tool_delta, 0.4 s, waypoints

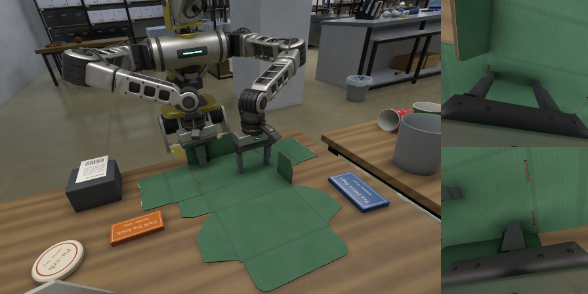R -90 428 635, 8 100 -5, -93 5 -38, 0. L 70 433 603, 0 100 -1, -93 0 -36, 80. Base. Camera 448, -4 51 86, 100 8 0

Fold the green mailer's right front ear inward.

R519525497500500500500 L498500510500499501500 B500500500
